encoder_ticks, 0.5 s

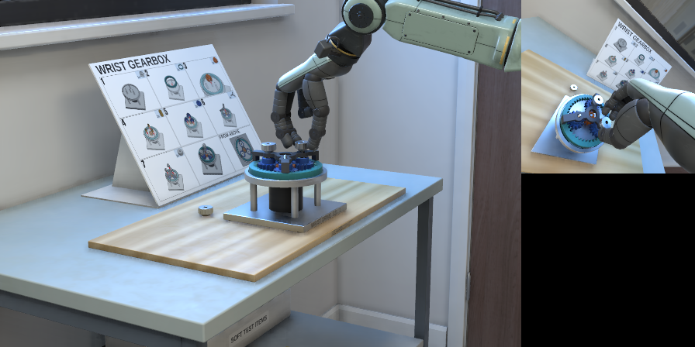R joints -19 -15 119 -16 -69 25, 464 93 146, 1 -1 -100, 100 -9 2, 28, tips 19 33 148, 31 80 149, 8 80 149, -13 50 75. Torso joints 820. Camera -422 1288 451, 62 -75 -24, -78 -63 -2
1835,1876,3397,1867,1264,2331,28,19,33,148,31,80,149,8,80,149,-13,50,75,820

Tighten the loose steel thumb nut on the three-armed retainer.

1991,1885,3390,2182,1278,1828,28,18,33,148,31,80,149,8,79,149,-13,48,80,820
